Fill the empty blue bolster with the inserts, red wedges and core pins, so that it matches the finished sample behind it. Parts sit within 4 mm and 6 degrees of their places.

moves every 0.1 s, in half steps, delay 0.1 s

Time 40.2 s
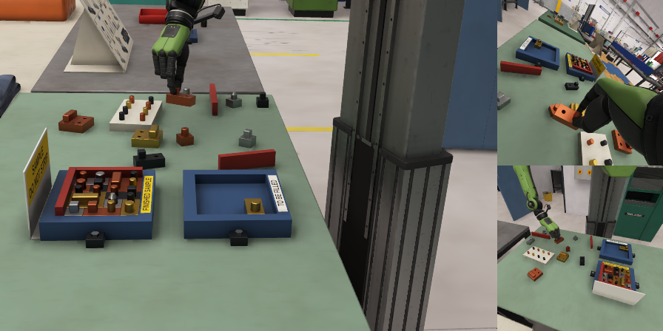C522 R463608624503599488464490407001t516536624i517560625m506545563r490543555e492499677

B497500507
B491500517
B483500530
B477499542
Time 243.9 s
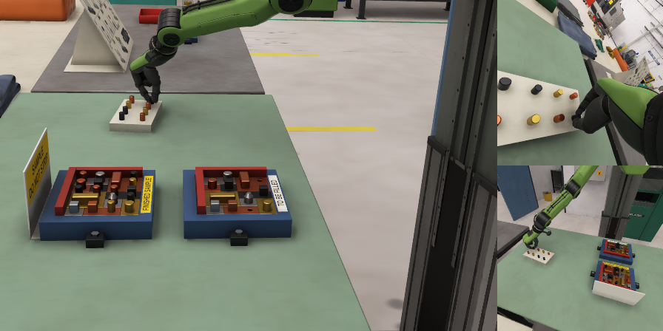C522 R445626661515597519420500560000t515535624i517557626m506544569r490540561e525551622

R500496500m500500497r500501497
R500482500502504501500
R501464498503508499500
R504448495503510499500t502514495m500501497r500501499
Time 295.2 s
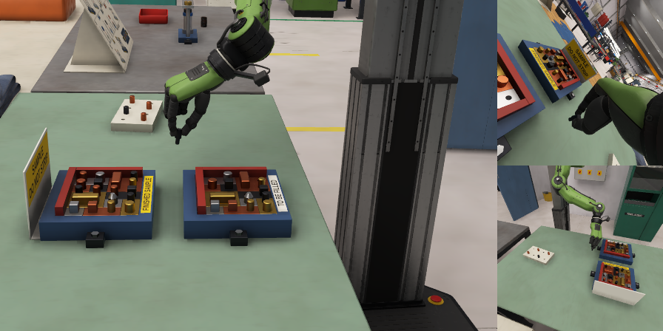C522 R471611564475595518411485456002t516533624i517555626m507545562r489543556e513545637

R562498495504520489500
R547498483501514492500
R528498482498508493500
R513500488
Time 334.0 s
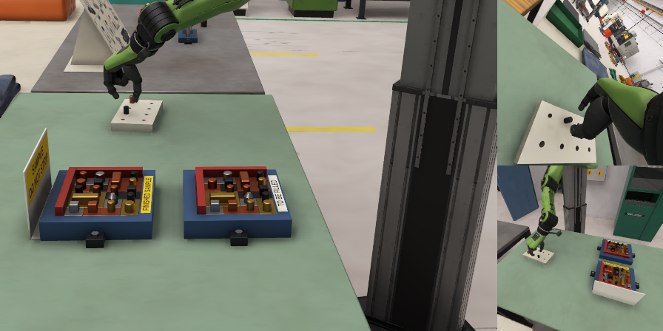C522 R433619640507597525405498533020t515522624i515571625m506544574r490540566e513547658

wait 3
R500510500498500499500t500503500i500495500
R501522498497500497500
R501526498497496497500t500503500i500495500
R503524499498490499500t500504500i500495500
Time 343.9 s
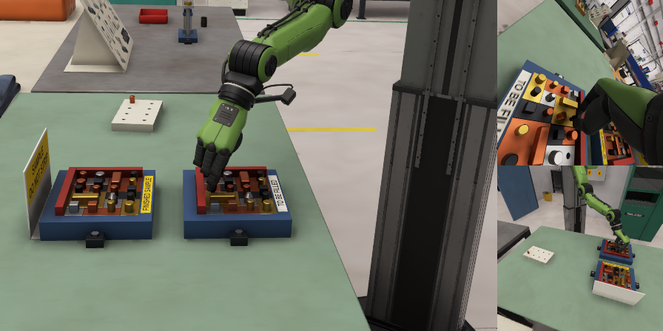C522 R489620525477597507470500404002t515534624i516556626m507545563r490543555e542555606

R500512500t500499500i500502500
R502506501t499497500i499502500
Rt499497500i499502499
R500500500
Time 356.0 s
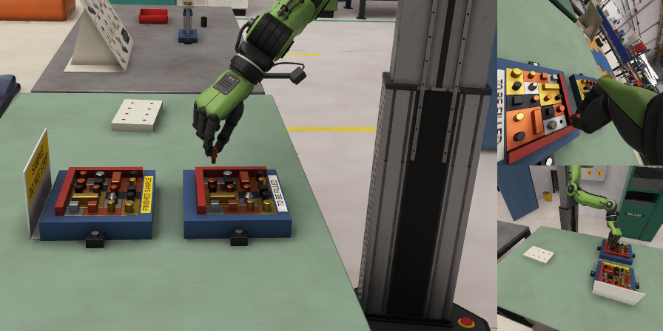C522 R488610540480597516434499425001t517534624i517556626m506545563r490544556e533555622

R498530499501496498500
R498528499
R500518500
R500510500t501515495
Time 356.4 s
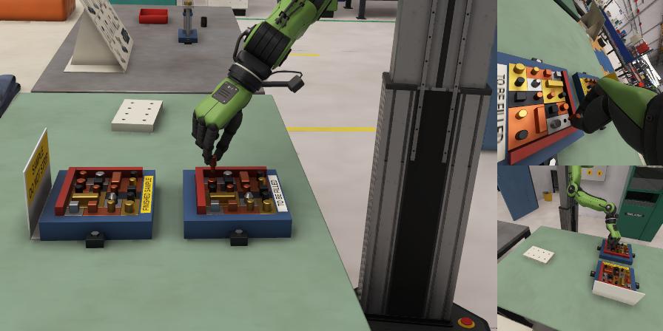C522 R488615540481597516435500424001t517534624i517556626m506545563r490544556e534556621

hold
hold
hold
R502500501
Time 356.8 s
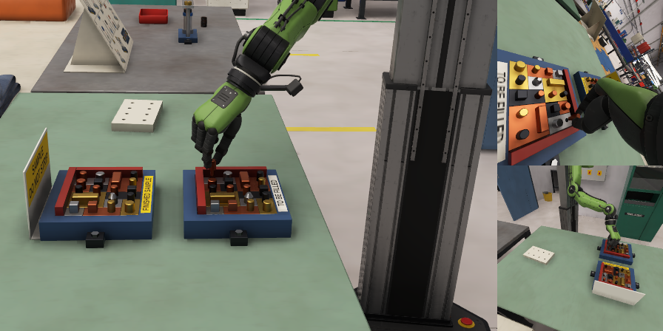C522 R488616540481597516435500424001t517534624i517556626m506545563r490544556e534556621

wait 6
R497500501
R497502503
R497504503
R499506502
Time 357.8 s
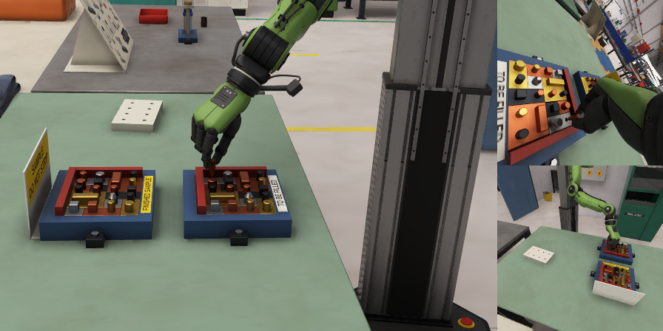C522 R488617541481597516435500424001t517534624i517556626m506545563r490544556e534556621

R500506500500498500500
R501506498
R500506500
R502508501
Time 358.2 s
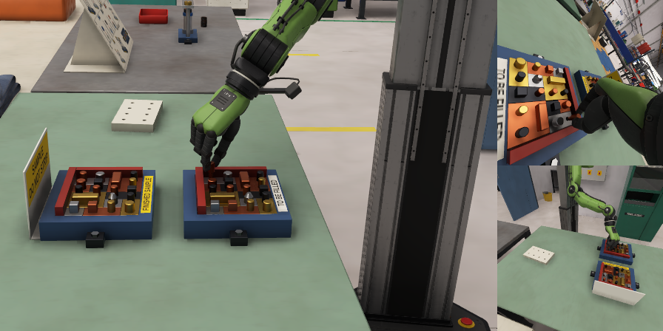C522 R487618541481597516436500423001t517534624i517556626m506545563r490544556e534556621

R502508501
R500506500500498500500
hold
hold
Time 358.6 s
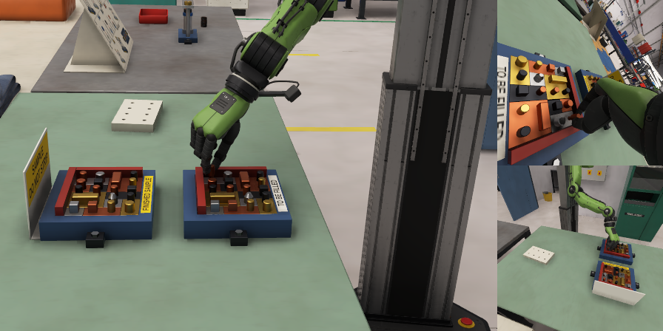C522 R487620541481597516436500423001t517535624i517556626m506545563r490544556e535556621

hold
R500504500t501508498i501492498
R500508500t500499500i500499500
Rt500498500i500501500
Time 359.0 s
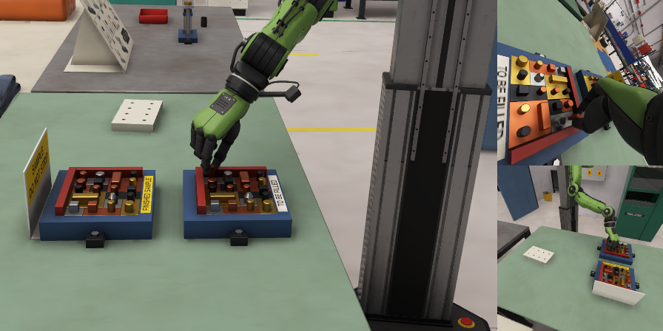C522 R487620541481597516437500423001t516535624i517557626m506545563r490544556e535556621

Rt501497500i500502499
Rt501495500i500503499
R499502504
R499490504500502500500t501494501i499503500
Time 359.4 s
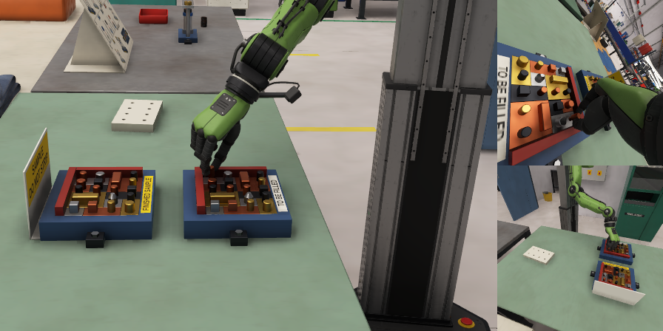C522 R488620540481597516437500423003t515534623i517559626m506545563r490544556e535556620

R499476502499504502500t501493501
R500466500499504502500t500497501i499503500m500500502r500499501
R500466500499504502500t499501500i499501500r500498505
R500474500499504502500t499503500m500499507r500499505
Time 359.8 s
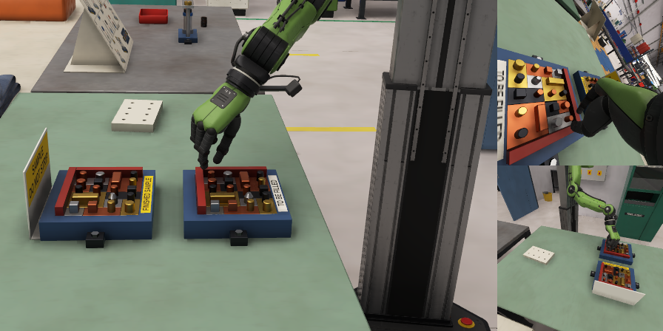C522 R487616541481597516435500424011t516528624i516562626m506545563r490543556e534556622

R500484500m500499504r500499505
R501492498m500500507r500499505
Rm500500505r500499504
Rm500500505r500499503
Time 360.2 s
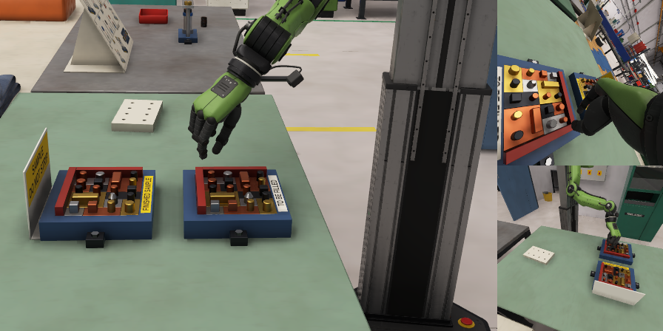C522 R487612541480597516434499425008t516531624i516563626m506543569r490541562e533555623

Rr500499502
hold
Rm500500501
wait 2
R509488510502502501500t499491500i499508500
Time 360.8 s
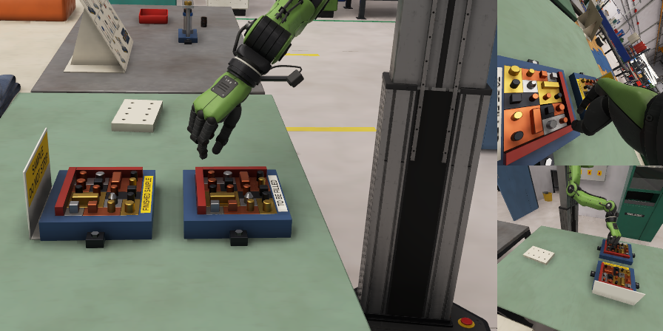C522 R487612541480597516434499425007t516531624i516563626m506543574r490540566e533555622

R518476519t499483500i499517500
R528462529501504503500t500476500i500524500
R533452538499504504500t500479500i500521500
R540448542t500487500
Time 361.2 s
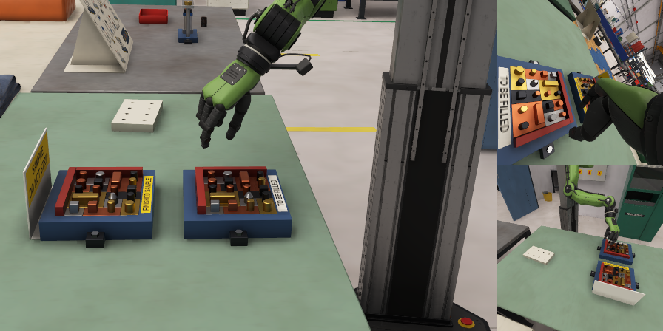C522 R492605546480596517432499426036t515512625i515583626m506543574r490540566e532556627

R544452543501502503500
R539458540503502503500
R533466533
R522476521
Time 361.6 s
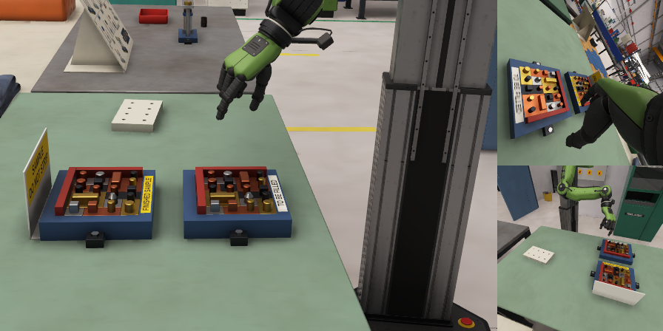C522 R500595555477596517432497427050t515503625i515591626m506543574r490540566e529555638

R514484514500502500500
hold
hold
hold
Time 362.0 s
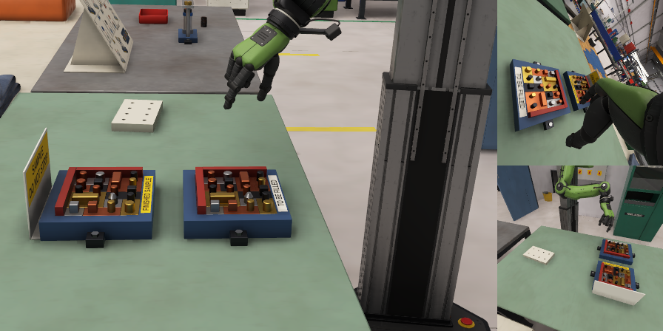C522 R503592557477596517431496428050t515503625i515591626m506543574r490540566e527554641

hold
hold
hold
hold
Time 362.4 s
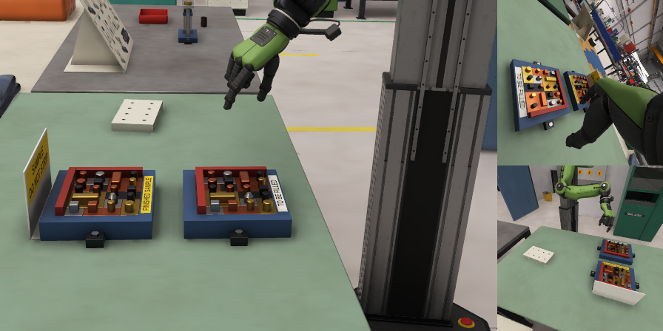C522 R503592557477596517431497428050t515503625i515591626m506543574r490540566e528554641

hold
hold
hold
hold
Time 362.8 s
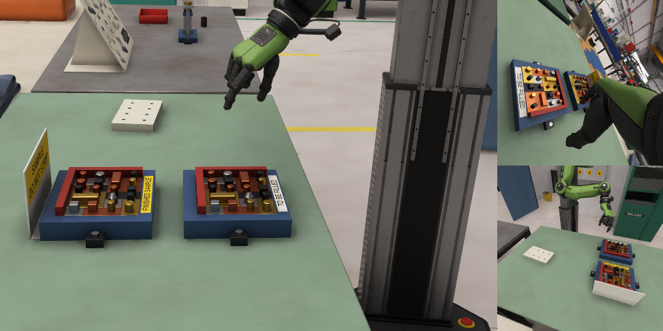C522 R503592557477596517431497428050t515503625i515591626m506543574r490540566e528554641

done
